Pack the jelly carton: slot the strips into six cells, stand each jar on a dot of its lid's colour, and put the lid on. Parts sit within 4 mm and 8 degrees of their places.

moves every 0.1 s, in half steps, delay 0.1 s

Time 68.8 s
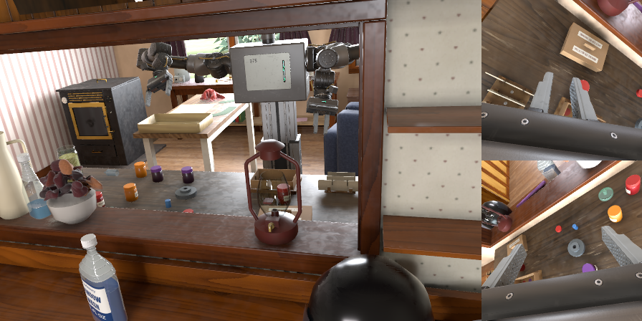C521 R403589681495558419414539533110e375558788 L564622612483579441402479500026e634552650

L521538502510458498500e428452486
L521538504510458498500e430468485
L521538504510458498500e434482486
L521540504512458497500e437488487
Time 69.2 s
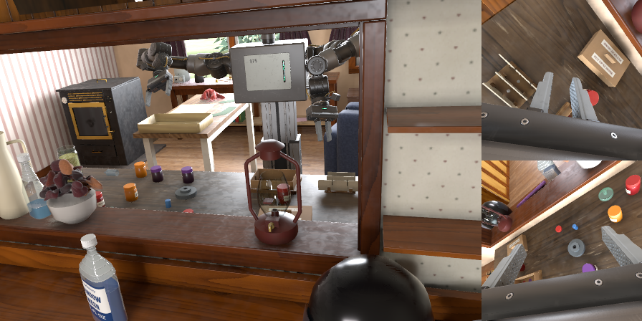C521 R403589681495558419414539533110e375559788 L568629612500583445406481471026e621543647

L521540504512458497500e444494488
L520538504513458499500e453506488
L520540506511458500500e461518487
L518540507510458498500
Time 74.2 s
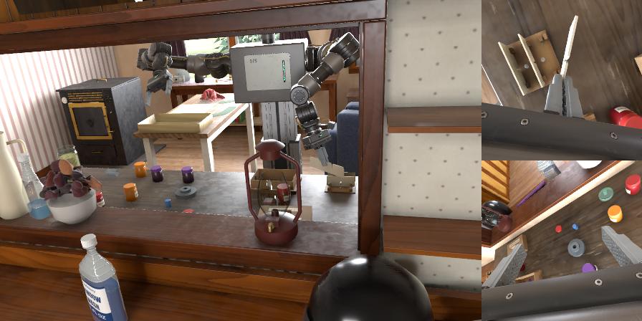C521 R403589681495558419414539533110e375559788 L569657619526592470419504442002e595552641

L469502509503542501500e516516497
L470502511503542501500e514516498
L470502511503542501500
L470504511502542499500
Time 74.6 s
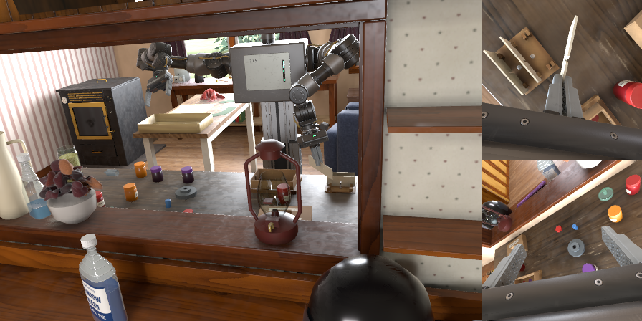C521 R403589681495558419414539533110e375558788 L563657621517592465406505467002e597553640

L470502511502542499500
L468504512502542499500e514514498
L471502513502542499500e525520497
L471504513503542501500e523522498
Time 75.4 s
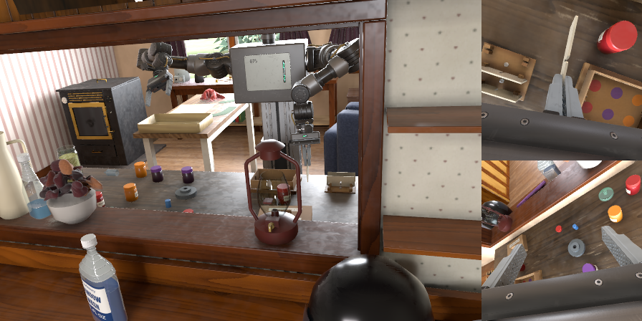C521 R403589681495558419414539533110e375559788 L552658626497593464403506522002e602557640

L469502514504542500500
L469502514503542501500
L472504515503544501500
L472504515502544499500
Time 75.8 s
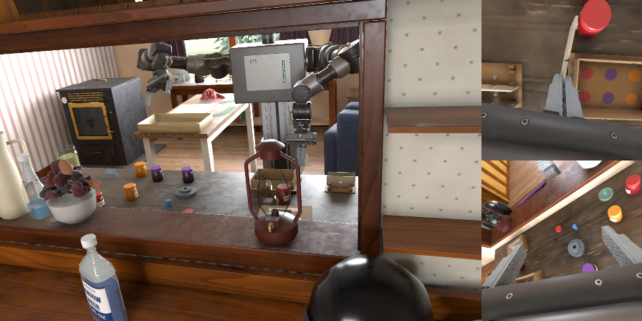C521 R403589681495558419414539533110e375559788 L545658629488594468413505549002e604559640

L472502515502542499500
L469502514502542499500e500498500
L469502514503542501500
L472502515503542501500
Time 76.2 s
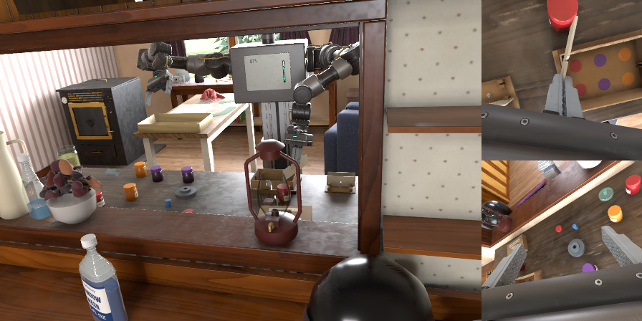C521 R403589681495558419414539533110e375559788 L540659631480594474430505571002e605560640

L472502517502542499500
L472502517502544499500
L472502515502542499500
L472502515504542500500
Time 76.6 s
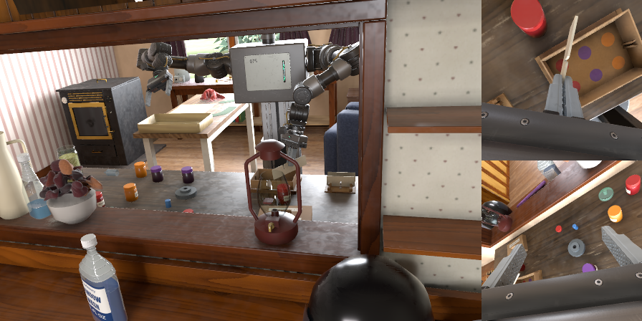C521 R403589681495558419414539533110e375559788 L534660634474595482453504588002e604560640

L472502517504542498500
L472504517502542499500
L472504517502542499500
L472502517503542501500e479498498
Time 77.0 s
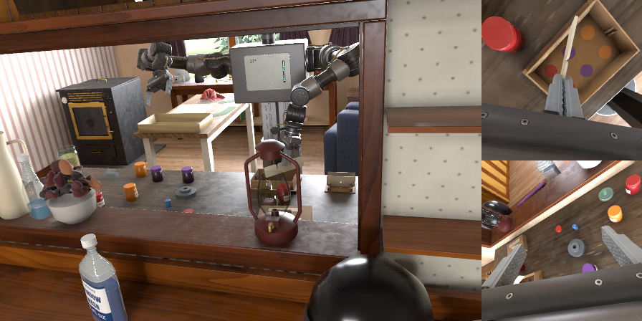C521 R403589681495558419414539533110e375559788 L529660637471595491479503598002e602561639

L474500516503542501500e471494500
L474502516502542499500
L474502516502542499500
L476502515502538499500
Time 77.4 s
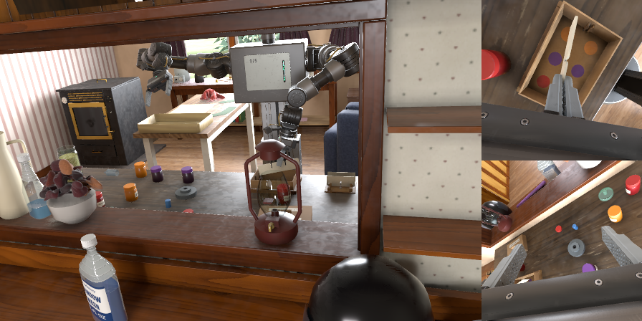C521 R403589681495558419414539533110e375559788 L524661640470595501507501600002e597560639

L482502513502532499500
L487502510502524499500
L492500506502514499500
hold
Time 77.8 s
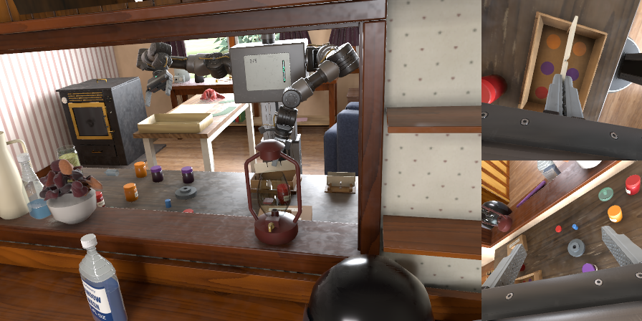C521 R403589681495558419414539533110e375559788 L520661643472595509529500596002e592560639

L500500500
hold
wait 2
L504506500
L506512499501500502500
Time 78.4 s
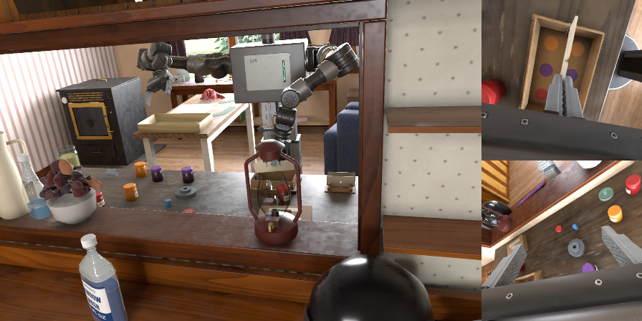C521 R403589681495558419414539533110e375559788 L519661643472596510531500595002e591560639

L504516500
L500518500
L495514502499500503500
L490510502500500504500
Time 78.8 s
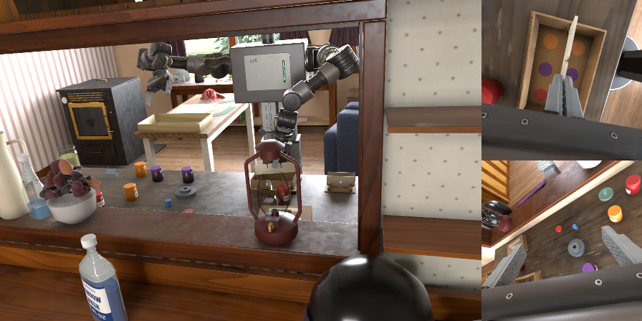C521 R403589681495558419414539533110e375559788 L520664643471595510531499595002e592563639

L493506503501500508500
L498508501502500510500
L504512498503500512500
L504518498505500511500
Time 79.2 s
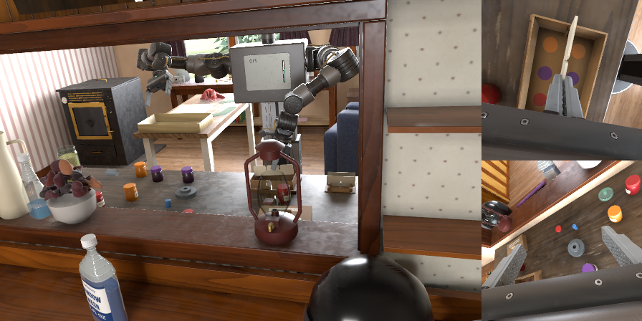C521 R403589681495558419414539533110e375559788 L519666643467594510531500595002e594565639

L506526499503500507500
L504534500502500505500
L504540498
L502542499
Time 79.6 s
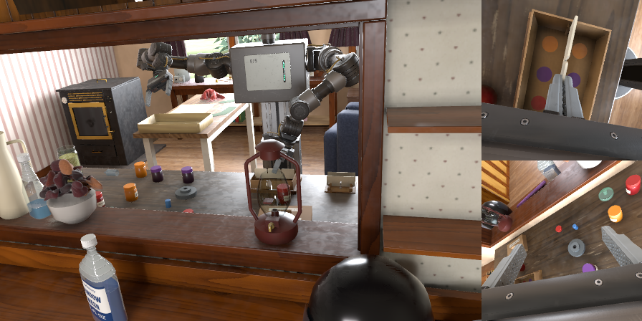C521 R403589681495558419414539533110e375559788 L520670643462592513531500595002e597571639

L502536499
L500526500
hold
L500504500
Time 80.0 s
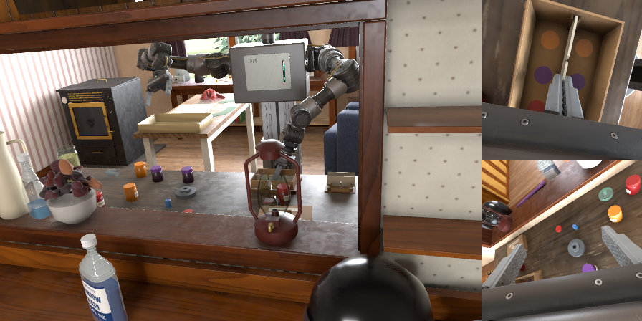C521 R403589681495558419414539533110e375559788 L520677643461591513531500595002e597576639

hold
hold
L500504500499500498514
hold
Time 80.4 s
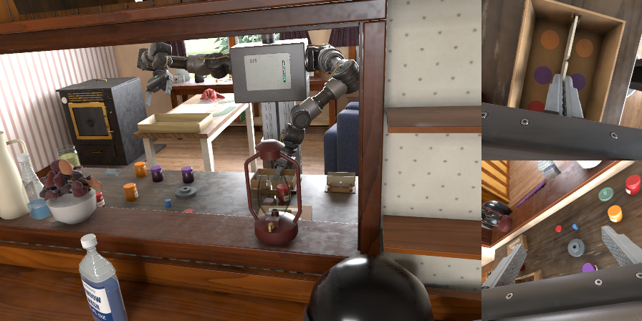C521 R403589681495558419414539533110e375559788 L520677643461591513531500595002e597576639

hold
hold
L502494499
L502472499
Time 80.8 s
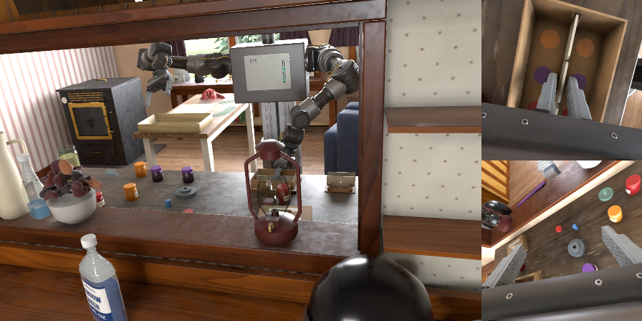C521 R403589681495558419414539533110e375559788 L520678643462592512531500595016e596577639

L502444499500498500500
L505424498500486500500e522442501
L515420495500474500500e537440503
L521438493500466500500e537458505
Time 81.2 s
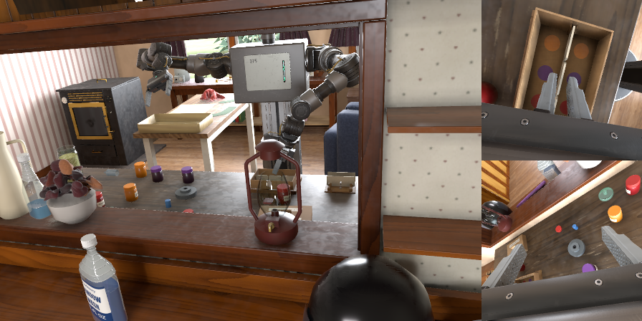C521 R403589681495558419414539533110e375559788 L521667643461592510526500597016e599570639

L524458489500460500510e537474505
L526478489502458499500e533488505
L527484486501458502500e533492505
L526492489500458500500e526496504
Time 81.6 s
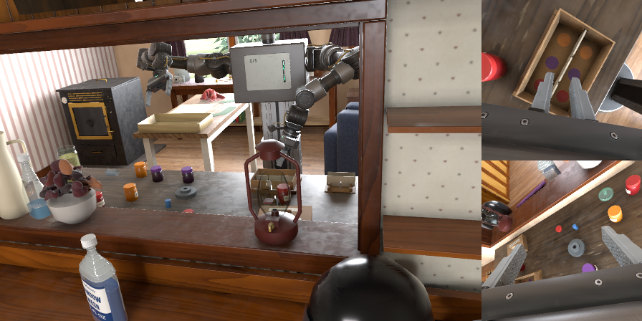C521 R403589681495558419414539533110e375559788 L525659641460592500500500600026e606564640

L526494489500456500500e521496504
L526498490500456500500e517498503
L528498490500458500500
L527500488500458500500
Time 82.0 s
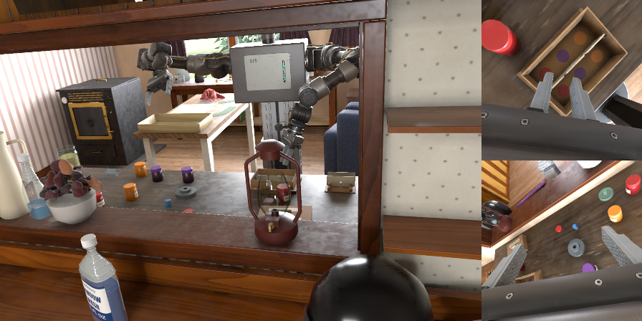C521 R403589681495558419414539533110e375559788 L530658639461591489472500596026e610563640

L527500488500458500500
L528500490500458500500
L528500490500458500500
L528502490499458498500
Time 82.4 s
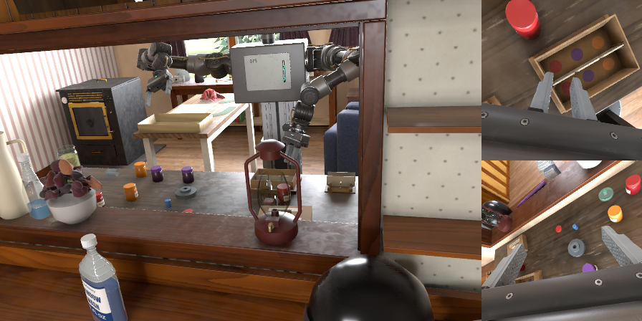C521 R403589681495558419414539533110e375559788 L535658636466591479446500584026e612563641

L526502490499458498500
L528500490500456500500e481488497
L529500491500456500500
L529500491500458500500
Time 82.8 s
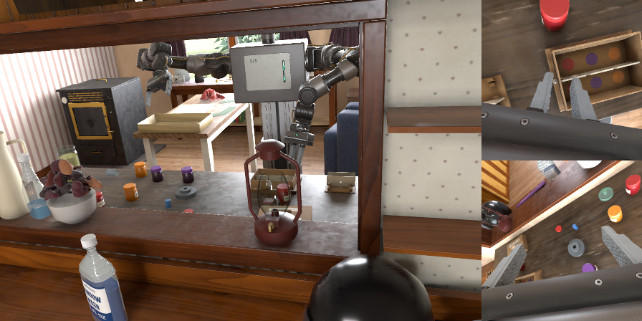C521 R403589681495558419414539533110e375559788 L541658634473591470425500566026e611562641

L529502491500458500500
L531502491500458500500
L531502491500458500500
L529500491500458500500
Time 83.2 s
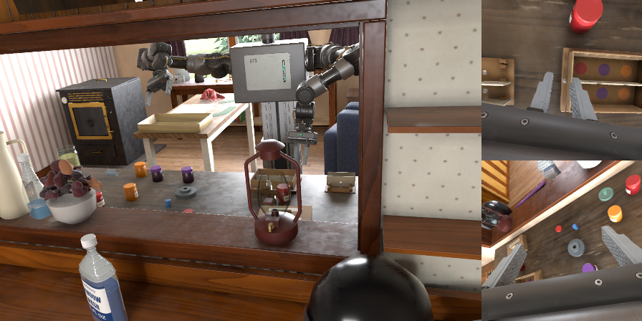C521 R403589681495558419414539533110e375558788 L547659633482591463409500542026e607561640

L529500491502456499500
L529500491501456497500e466488498
L530500493499456498500e469486499
L530500493499458498500e473488499
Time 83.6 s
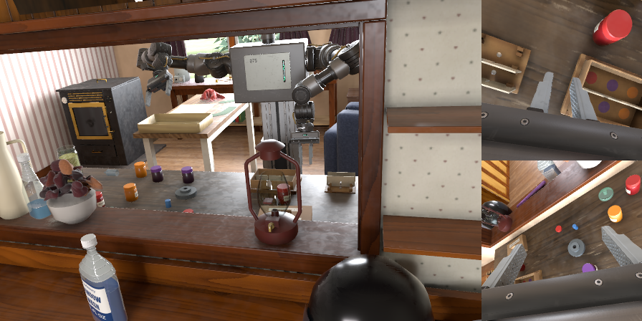C521 R403589681495558419414539533110e375558788 L552659631494592461401500515026e603559640

L530502493500458500500e482494499
L530500493500458500500e482496499
L530502493500458500500e480496500
L532500492500456500500
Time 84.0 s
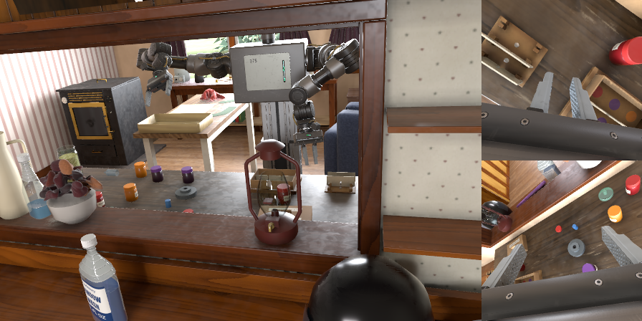C521 R403589681495558419414539533110e375558788 L558659630505592460401500487026e599558640

L530500493500456500500
L531500495500458500500
L529502496499458498500
L531502495499458498500
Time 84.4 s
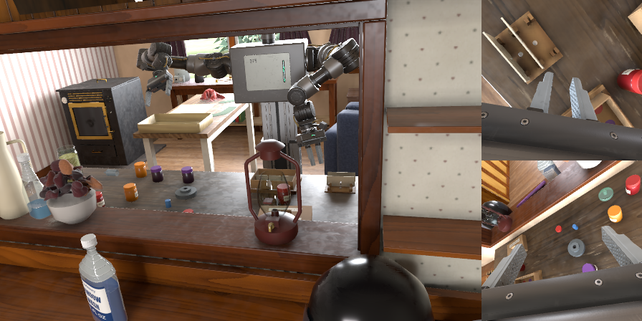C521 R403589681495558419414539533110e375559788 L563659629516592463408500460026e597557640

L529500496500458500500
L529500496500456500500e494494501
L529500496500456500500e490480502
L529500496500458500500e488482503
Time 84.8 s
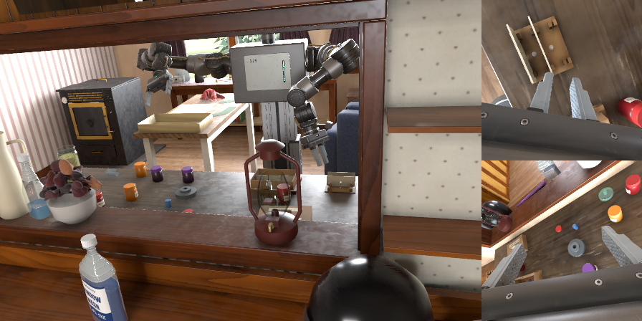C521 R403589681495558419414539533110e375559788 L569659628526592469424500435026e596557640

L531500495500458500500e501492502
L530502498502458499500e506502499
L529500496500458500500
L527502497500458500500
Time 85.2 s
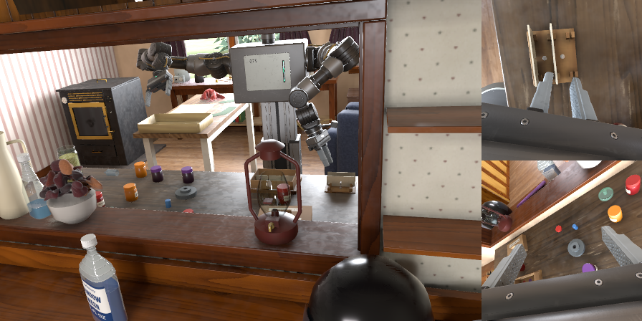C521 R403589681495558419414539533110e375559788 L574659627533592478444500417026e595555640

L525502497500460500500
L522500499500468500500
L515500500500476500500
L509500500500486500500
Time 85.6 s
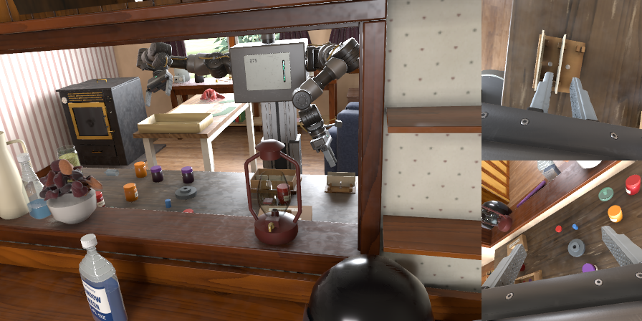C521 R403589681495558419414539533110e375558788 L579660627538592486466500406026e598557640

hold
hold
hold
L500518500
L500536500500502500500
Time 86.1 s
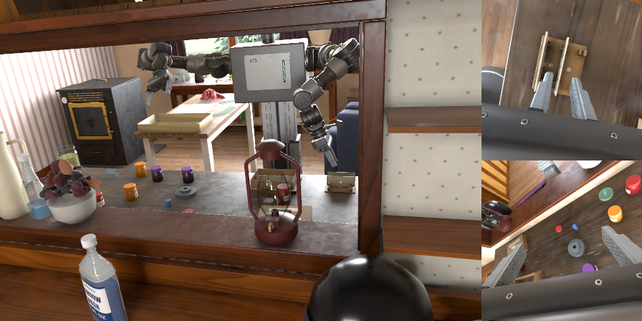C521 R403589681495558419414539533110e375558788 L580660627538592488470500404026e598557640

L500550500
L500552500
L500548500
L500544500
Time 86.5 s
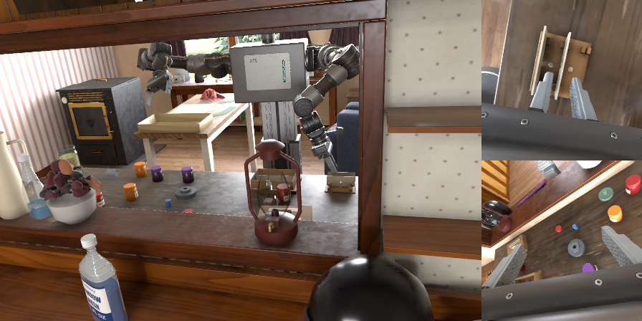C521 R403589681495558419414539533110e375558789 L580668627538592488470500405026e597564639

L500540500e488526499
L500536500
L500522500
hold
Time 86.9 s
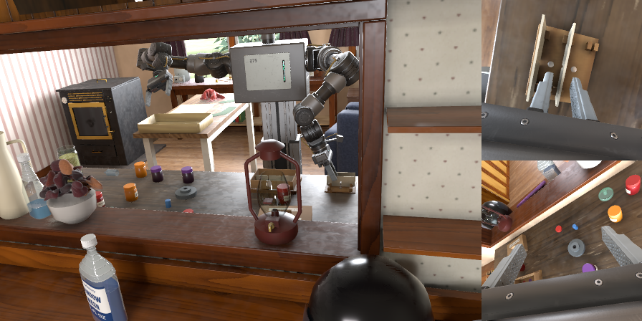C521 R403589681495558419414539533110e375558788 L580676627538592488470500405026e595569639

hold
L501498502500500500474
hold
hold
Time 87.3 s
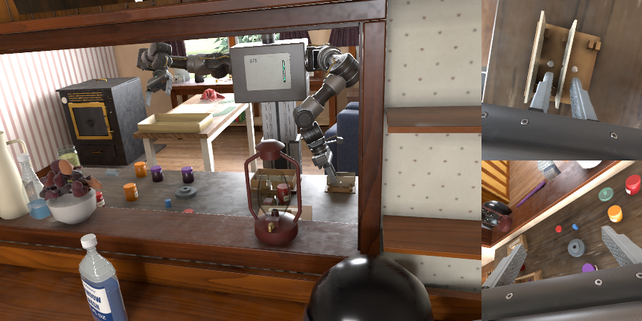C521 R403589681495558419414539533110e375558788 L580677627538592488470500405022e595570638

hold
hold
hold
L500474500
